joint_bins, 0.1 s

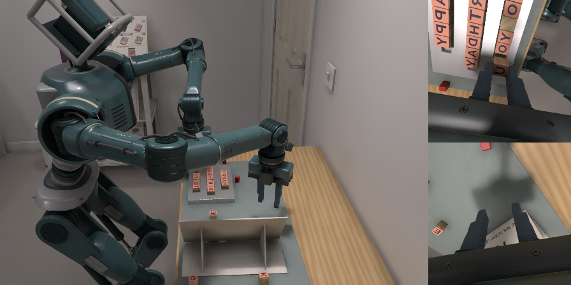R joints 96 40 -102 78 -84 83 -25, 549 -254 99, 0 0 -100, 88 -48 0, 36. L joints 101 14 -106 112 -85 74 4, 346 -1 81, 0 0 -100, -100 2 0, 21. Torso joints 343. Base. Camera 373 -1108 751, 3 88 -48, 100 -5 -3

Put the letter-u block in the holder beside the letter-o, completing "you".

128 128 128 128 128 128 128 83 127 128 127 128 126 127 128 0 128 128 128 128
